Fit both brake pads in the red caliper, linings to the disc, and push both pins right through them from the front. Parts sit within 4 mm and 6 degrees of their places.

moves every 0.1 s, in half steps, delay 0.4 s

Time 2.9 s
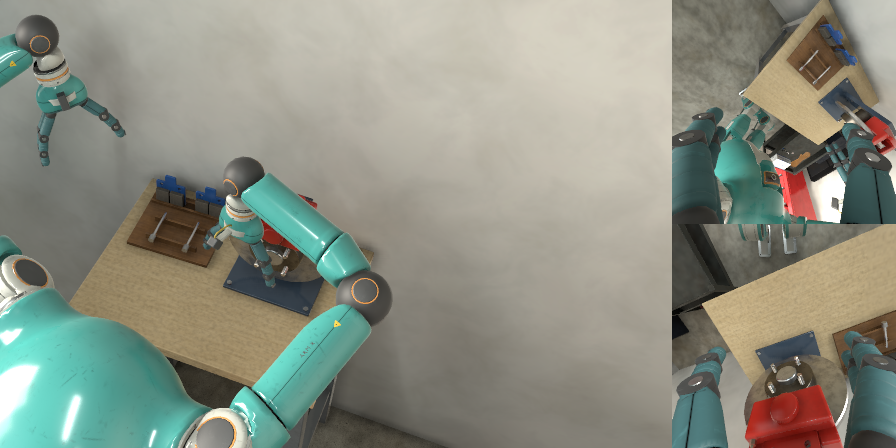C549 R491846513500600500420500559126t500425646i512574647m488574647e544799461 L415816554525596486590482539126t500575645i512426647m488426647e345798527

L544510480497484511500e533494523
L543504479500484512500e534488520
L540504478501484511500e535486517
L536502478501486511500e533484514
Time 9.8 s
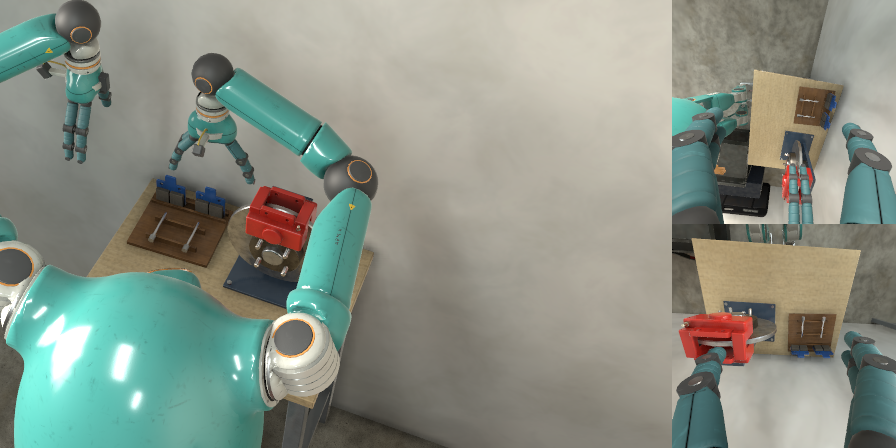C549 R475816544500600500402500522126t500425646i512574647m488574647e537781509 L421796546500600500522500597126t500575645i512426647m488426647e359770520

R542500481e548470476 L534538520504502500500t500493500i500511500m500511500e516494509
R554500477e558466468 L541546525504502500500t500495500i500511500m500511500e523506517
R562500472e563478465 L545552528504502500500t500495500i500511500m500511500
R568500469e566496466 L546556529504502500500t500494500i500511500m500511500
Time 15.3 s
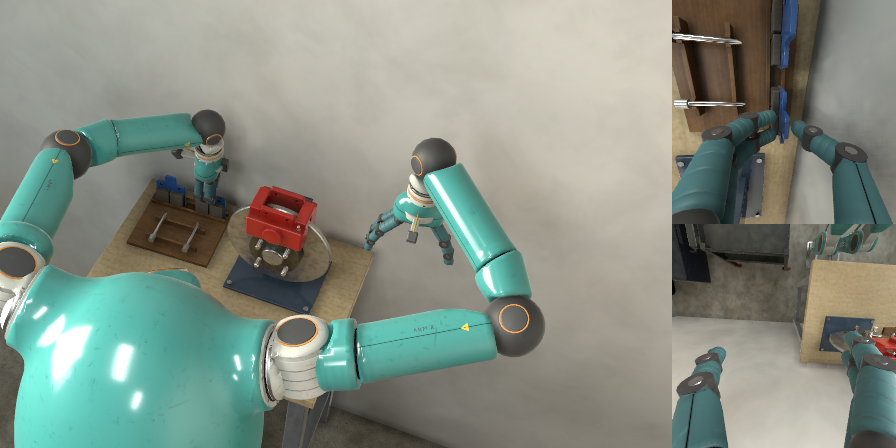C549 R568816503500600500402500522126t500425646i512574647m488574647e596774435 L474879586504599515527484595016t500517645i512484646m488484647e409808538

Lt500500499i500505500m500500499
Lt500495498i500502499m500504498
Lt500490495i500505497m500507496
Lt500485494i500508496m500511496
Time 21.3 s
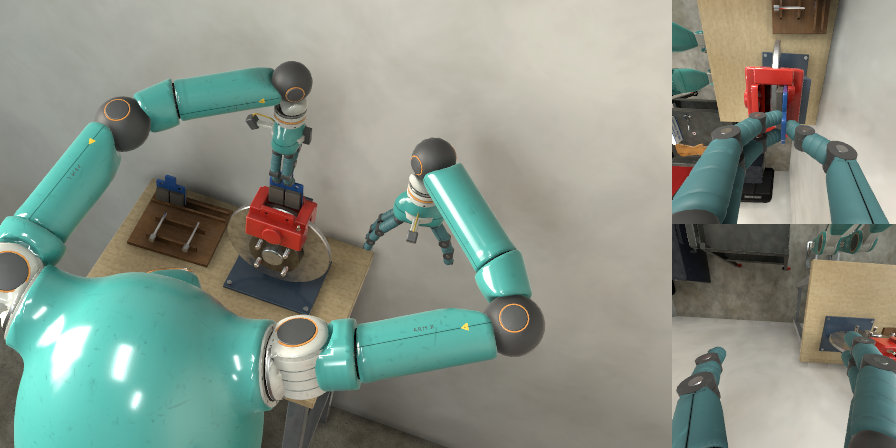C549 R568816503500600500402500522126t500425646i512574647m488574647e596774435 L513820546504600498533500594000t500509645i512491646m488492647e439775527

L502524499
L500518500
L500512500
hold
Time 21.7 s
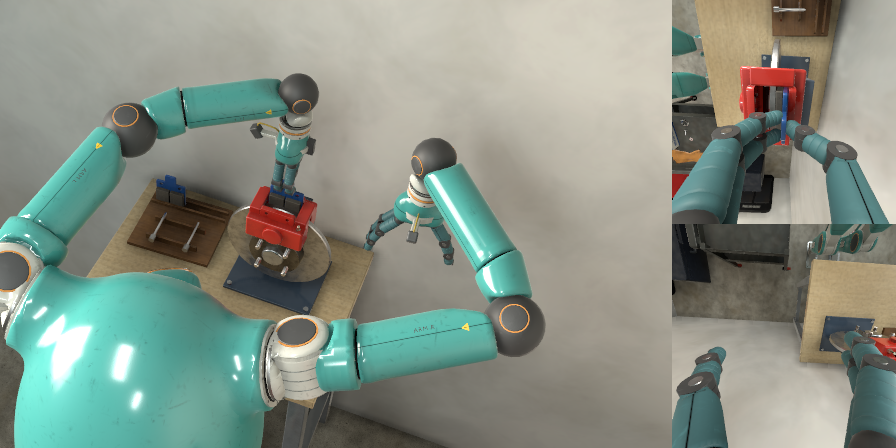C549 R568816503500600500402500522126t500425646i512574647m488574647e596774435 L514827546501600499533501594000t500509645i512491646m488492647e442778527

hold
L500500500t500491496i500509496m500509497
Lt500497499i500503499m500503499
L500498500t500501500i500499500m500499500
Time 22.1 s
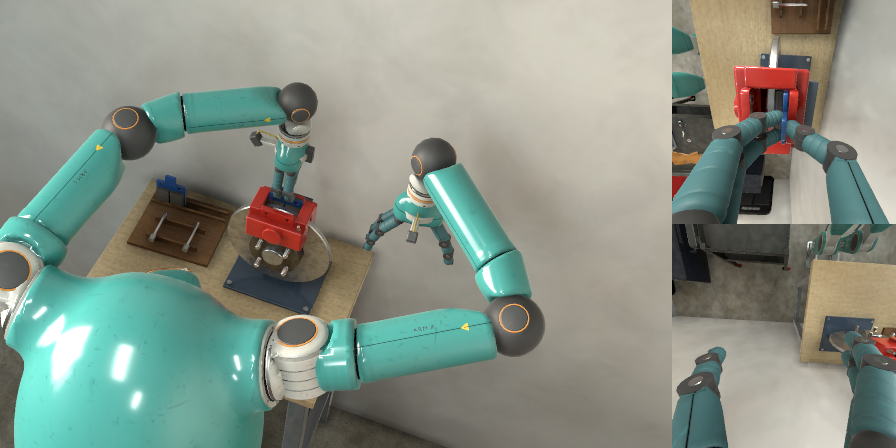C549 R568816503500600500402500522126t500425646i512574647m488574647e596774435 L514831546501600499533501594000t500509645i512492646m488492647e441780527

Lt500502500i500498500m500498500
Lt500503500i500497500m500497500
L500498500t500504500i500496500m500496500
L500492500t500507500i500493500m500493500
L500484500
L498476501500504500500
L493472504500508500500
L485472510500518500500
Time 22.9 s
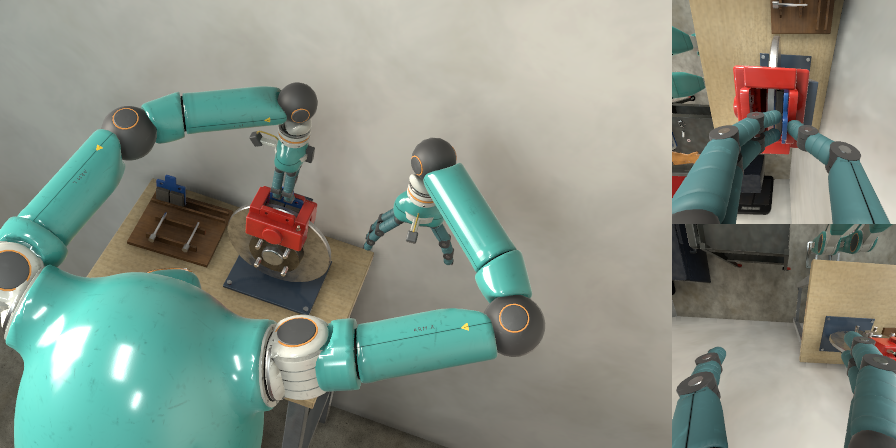C549 R568816503500600500402500522126t500425646i512574647m488574647e596774435 L514831546501600499533500594006t500512646i512489647m488489647e441780527

L477476517500530500500
L467484523498542501500
L456494529498552501500
L450504534498560501500
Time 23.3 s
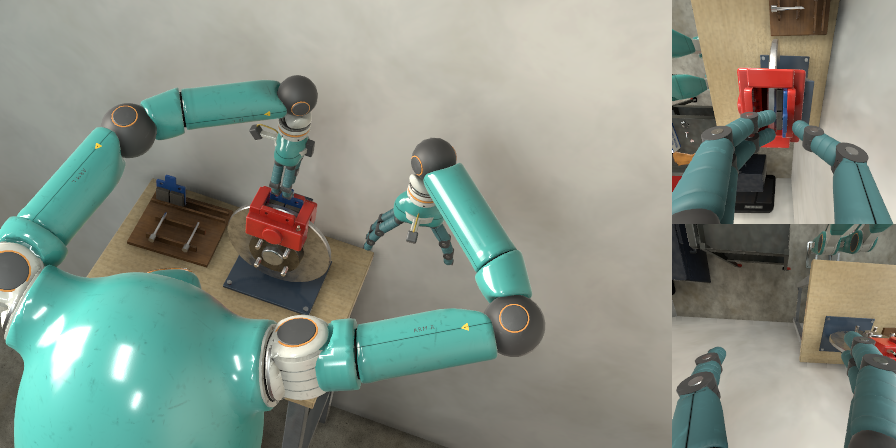C549 R568816503500600500402500522126t500425646i512574647m488574647e596774435 L514827546501600499535500594018t500518646i512483647m488483647e441777527

L447512536499564503500
L445512537501566502500
L445512537500566500500
L447512536498568501500
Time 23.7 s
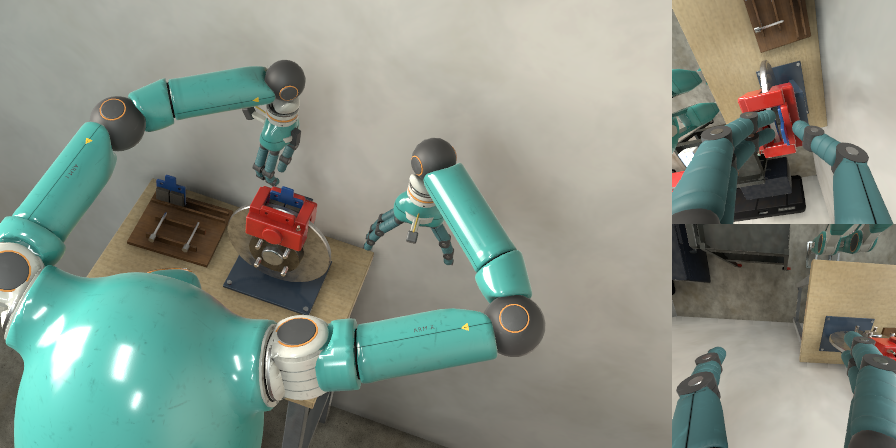C549 R568816503500600500402500522126t500425646i512574647m488574647e596774435 L506823551501600499562500578019t500518646i512483647m488483647e435776529

L447514536498568501500
L447516536498566501500
L449520535498566501500
L449524532500568500500
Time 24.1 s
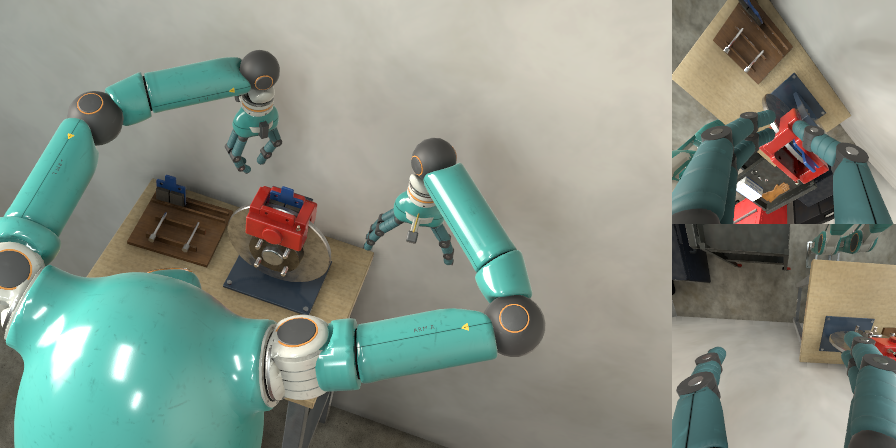C549 R568816503500600500402500522126t500425646i512574647m488574647e596774435 L496825558500600500589500545019t500518646i512483647m488483647e425778534

L450528530500568500500
L449532528498566501500
L451536527498566501500
L451536527500568500500
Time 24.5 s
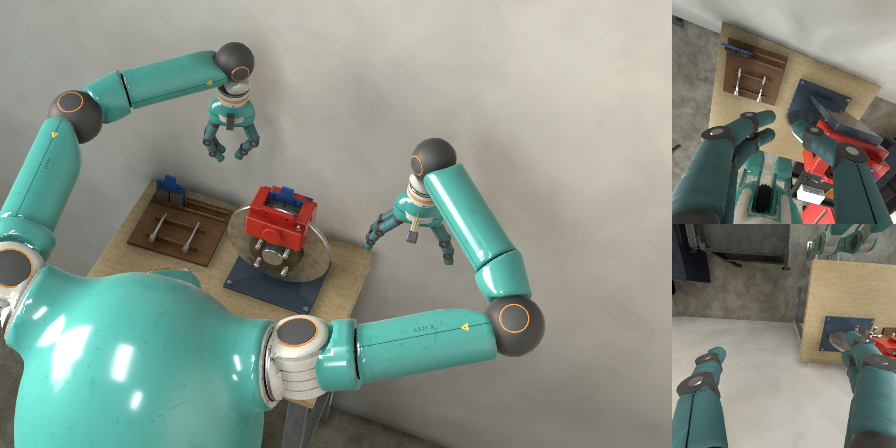C549 R568816503500600500402500522126t500425646i512574647m488574647e596774435 L483829568500600499599500490019t500518646i512483647m488483647e416781536

L451536527500568500500
L451536527498566501500
L451536527498566501500
L452534529500566500500
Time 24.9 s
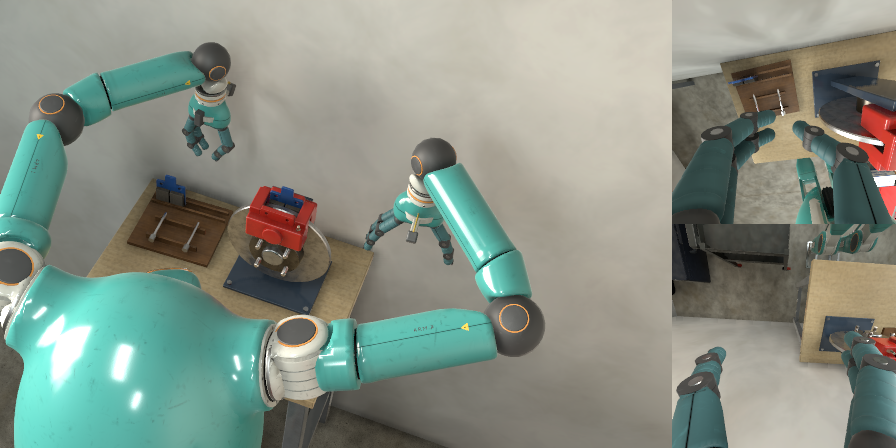C549 R568816503500600500402500522126t500425646i512574647m488574647e596774435 L472836574500600499582500442019t500518646i512483647m488483647e407786538

L450536530500568500500
L454538528498564501500
L456542529498560501500
L462548530498552501500
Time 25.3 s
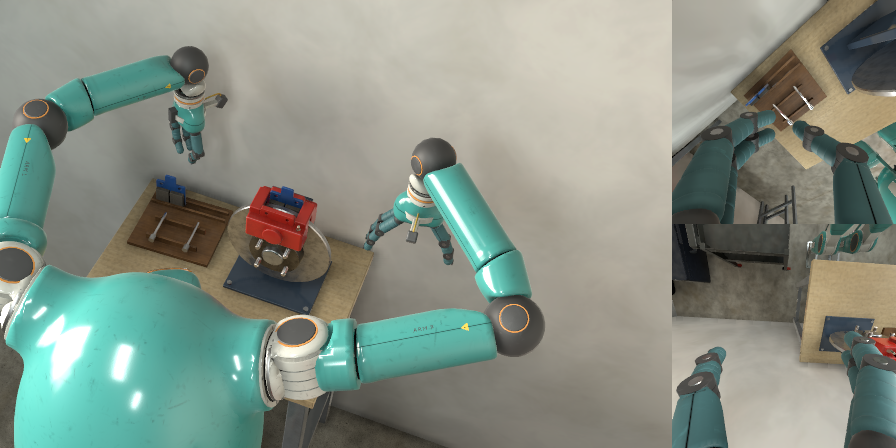C549 R568816503500600500402500522126t500425646i512574647m488574647e596774435 L461843580500600500543500410019t500518646i512483647m488483647e400790538

L469552531500540500500
L481548527500528500500
L488542523500518500500
L494532517
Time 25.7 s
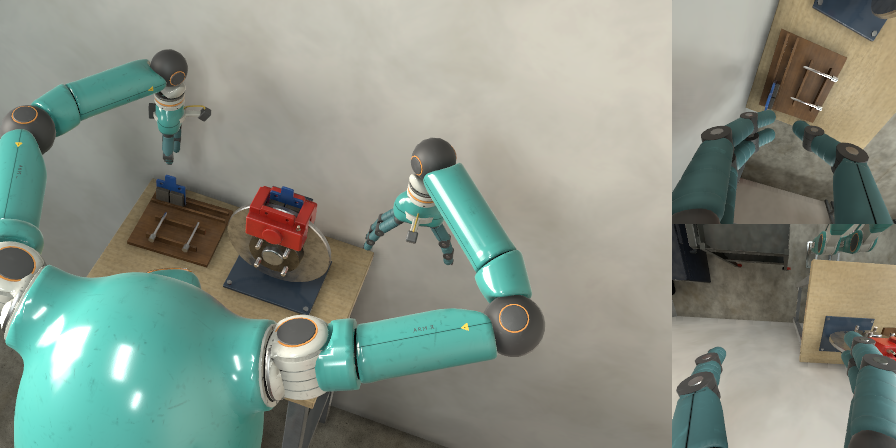C549 R568816503500600500402500522126t500425646i512574647m488574647e596774435 L451852587500600500496500400019t500518646i512483647m488483647e395795538

L497524511
L500512504
hold
hold
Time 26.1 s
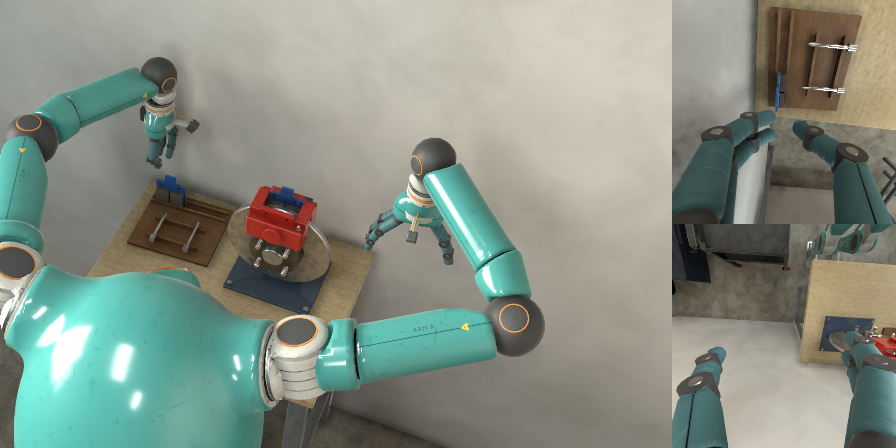C549 R568816503500600500402500522126t500425646i512574647m488574647e596774435 L446862592500600500475500403019t500518646i512483647m488483647e396800538

L504504500
L509512500
L515522498
L520530498500502500500
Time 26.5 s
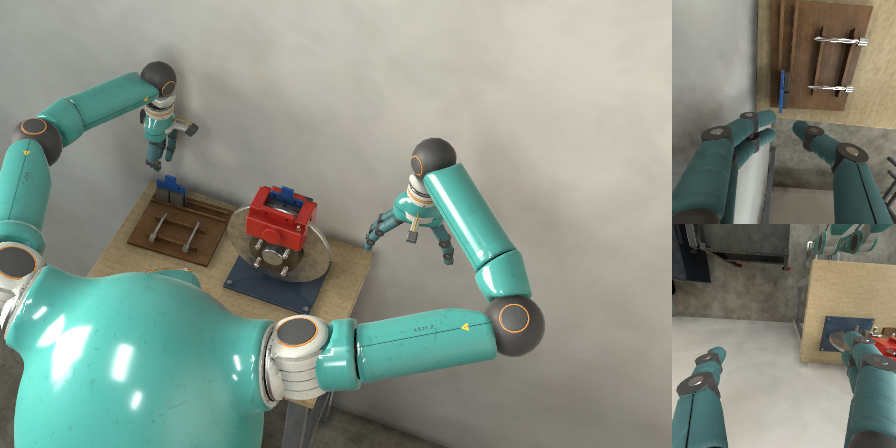C549 R568816503500600500402500522126t500425646i512574647m488574647e596774435 L446866594500600500473500404019t500518646i512483647m488483647e397802538

L520534498
L515534498
L510530501
L504526503
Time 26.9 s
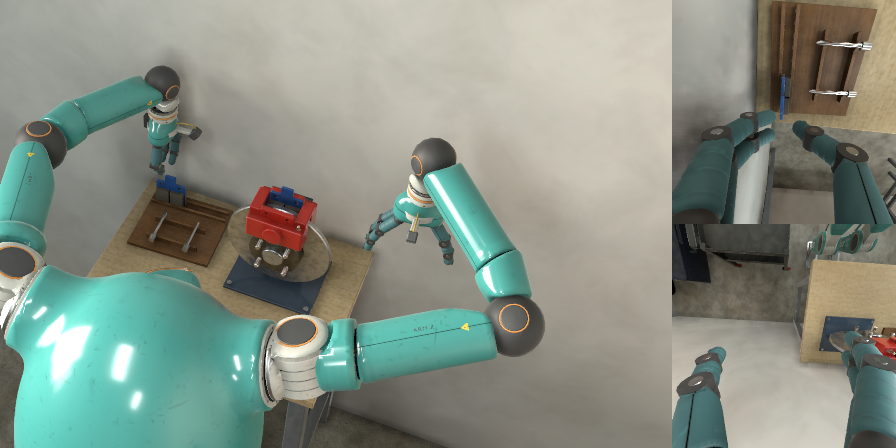C549 R568816503500600500402500522126t500425646i512574647m488574647e596774435 L448869594500600500473500404019t500518646i512483647m488483647e399803538

L501518502
L501510502
L501504502
L500502500
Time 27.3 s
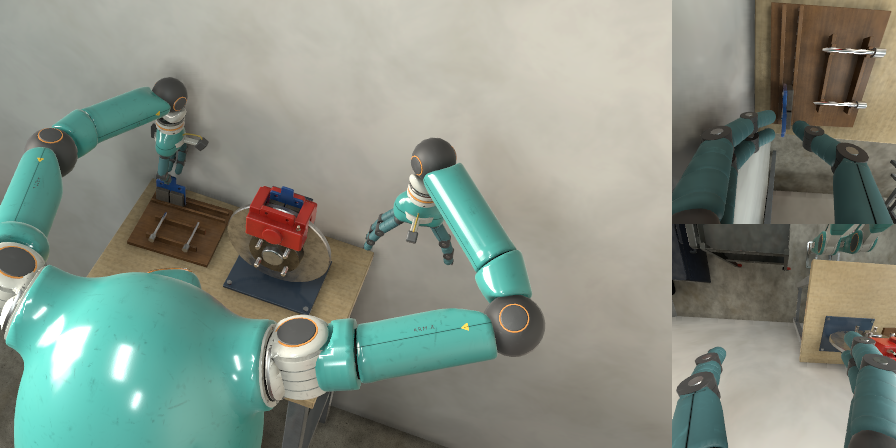C549 R568816503500600500402500522126t500425646i512574647m488574647e596774435 L451877594500600500473500404019t500518646i512483647m488483647e403807538

hold
hold
L501502497t500495500i500505500m500506500
L500504496500498500500t500494500
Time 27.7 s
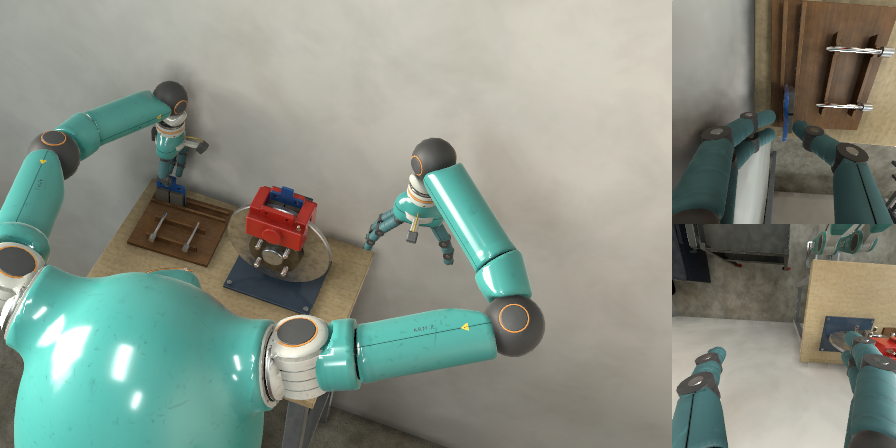C549 R568816503500600500402500522126t500425646i512574647m488574647e596774435 L451879594500600500473500404019t500518646i512483647m488483647e404809537

Lt500494500i500505500m500507499
Lt500494500i500506500m500507499
Lt500494500i500506500m500506500
Lt500494500i500506500m500506500
Lt500500499i500503500m500500499
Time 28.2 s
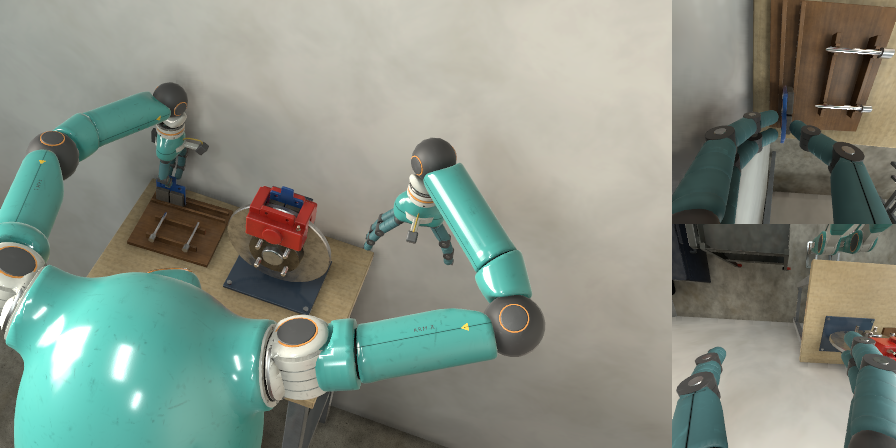C549 R568816503500600500402500522126t500425646i512574647m488574647e596774435 L451879594500600500474500404010t500514646i512486647m488487647e404809537

Lt500494497i500504498m500505497
Lt500489495i500508496m500508496
Lt500485493i500510495m500511495
hold
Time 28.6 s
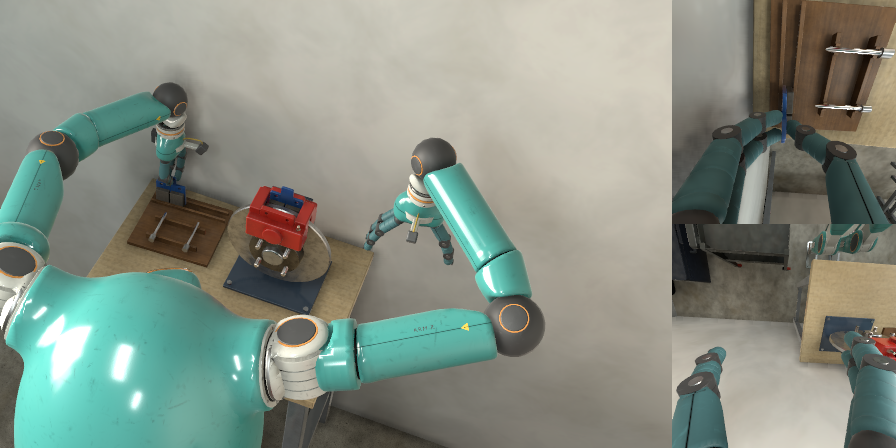C549 R568816503500600500402500522126t500425646i512574647m488574647e596774435 L451879594500600500474500404002t500510647i512490647m488491648e404809537

hold
L500492500
L500484500
L501472502
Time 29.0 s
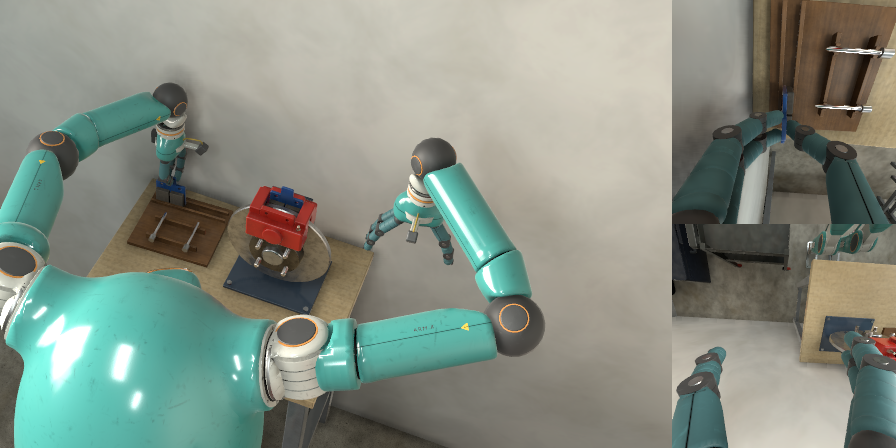C549 R568816503500600500402500522126t500425646i512574647m488574647e596774435 L451879594500600500474500404000t500509646i512492647m488492647e404809537

L502462499500498500500
L504450495500492500500
L506442490501482502500
L511442483501470502500
L515446478501460502500
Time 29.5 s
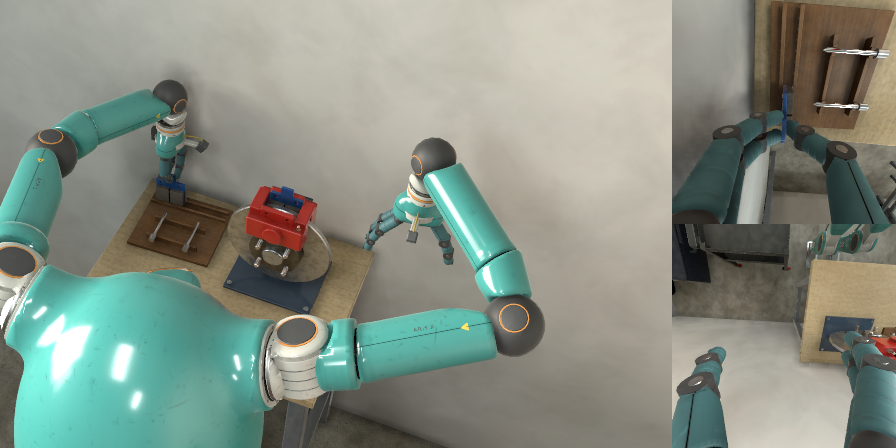C549 R568816503500600500402500522126t500425646i512574647m488574647e596774435 L451877594500600500473500404000t500509646i512492647m488492647e403807538

L520448471501448502500
L525450466501438502500
L525450463501434502500
L525452463499432503500
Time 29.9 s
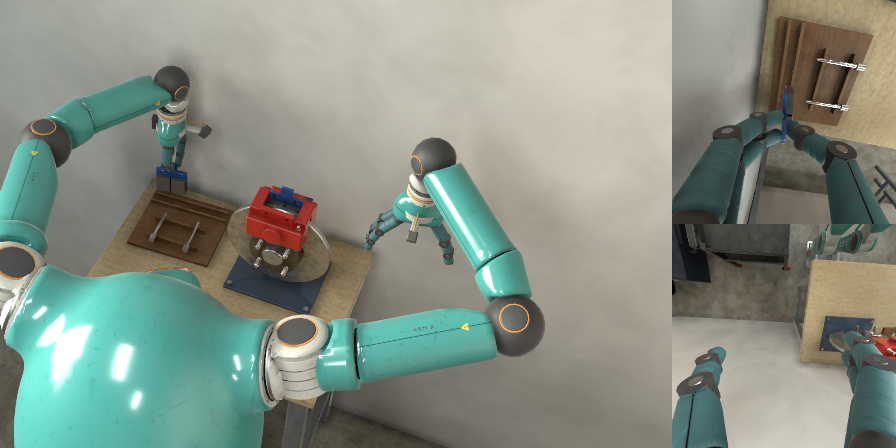C549 R568816503500600500402500522126t500425646i512574647m488574647e596774435 L453865592499600500487500401000t500509645i512492647m488492646e401801538

L525452463498432501500
L529452461498432501500
L527452462499430503500
L525452463499430503500
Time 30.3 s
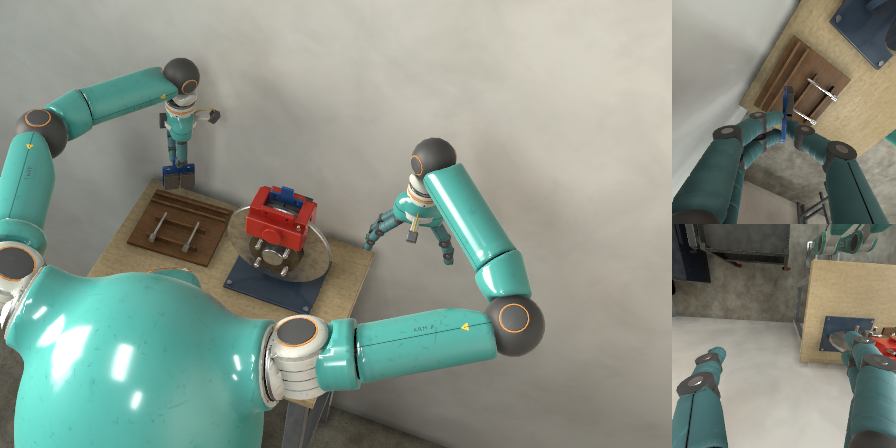C549 R568816503500600500402500522126t500425646i512574647m488574647e596774435 L457854585498600500530501405000t500509646i512492647m488492647e400795538

L525450463500432500500
L525450463499432498500
L525452463497432499500
L527454462496432502500
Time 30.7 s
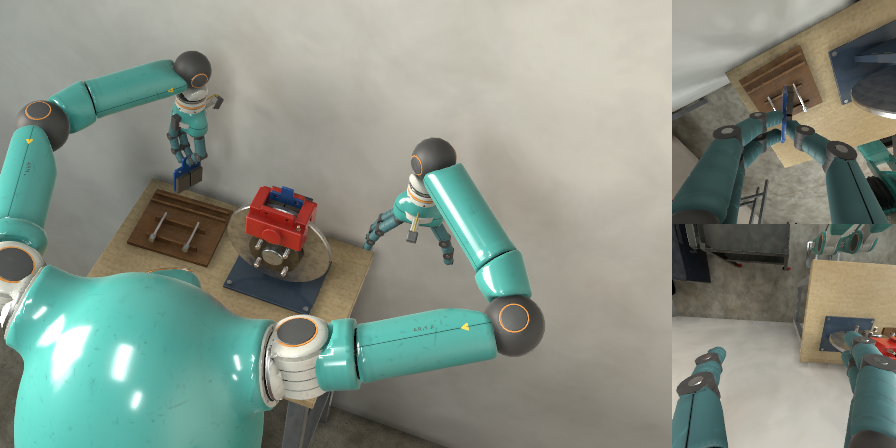C549 R568816503500600500402500522126t500425646i512574647m488574647e596774435 L463843576497600497573500432000t500509645i512492647m488492647e402790538

L530454463498430501500
L531454465499430498500
L533456464499432498500
L534458463497432499500
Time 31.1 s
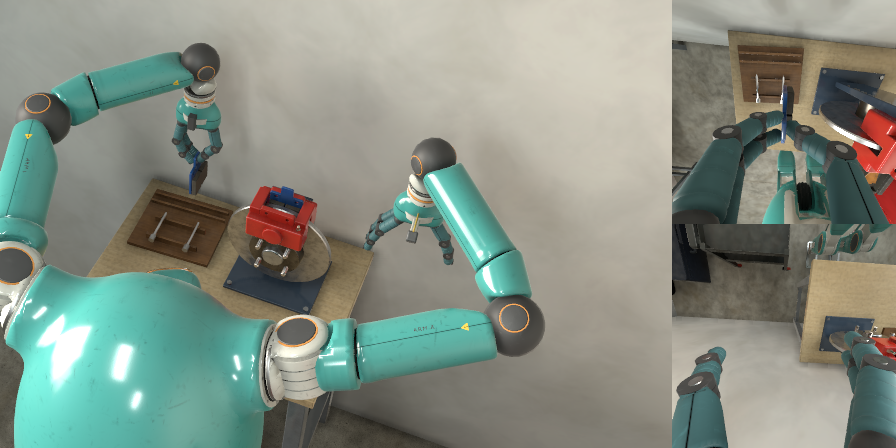C549 R568816503500600500402500522126t500425646i512574647m488574647e596774435 L468833568499600494597500477000t500509645i512492647m488492647e403785538

L537458464496430497500
L538460465498430496500
L540462464498432496500
L541464463499436498500
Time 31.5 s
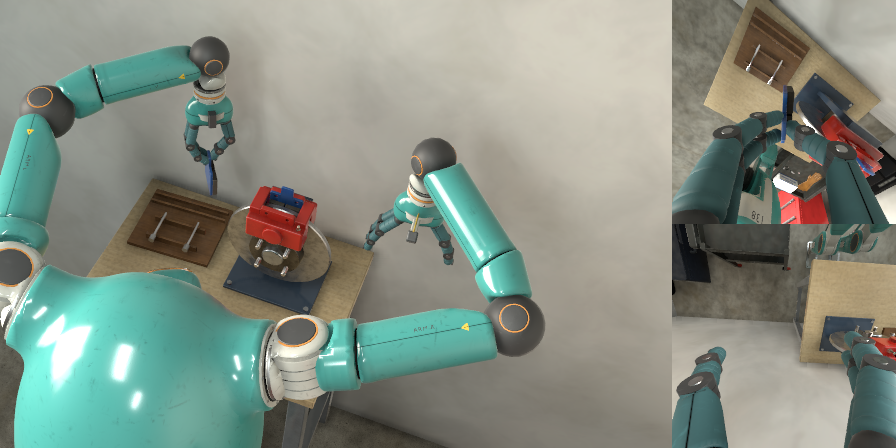C549 R568816503500600500402500522126t500425646i512574647m488574647e596774435 L475823560502600492596500528000t500509645i512492647m488492647e406780537

L549470464499442498500
L556480465501450497500
L564494467501464497500
L568506469499476498500
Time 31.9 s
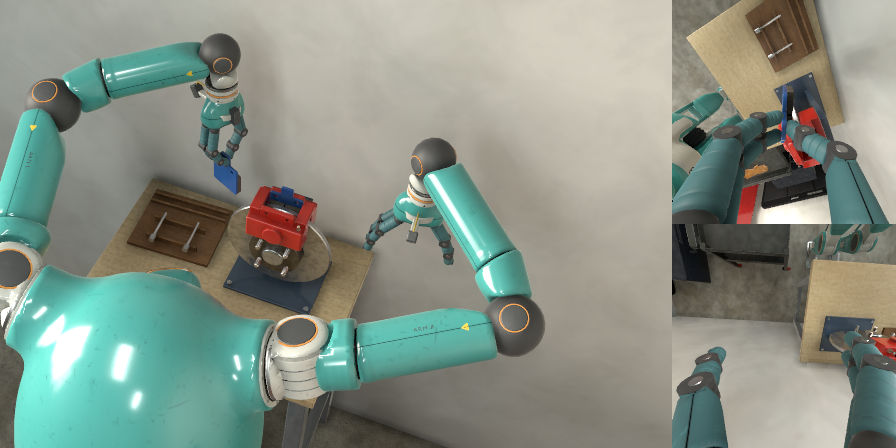C549 R568816503500600500402500522126t500425646i512574647m488574647e596774435 L484814552508599493569500573000t500509645i512492647m488492647e409774535

L564514476499486498500
L556514481
L540512485t500487494i500511495m500510496
L525508491
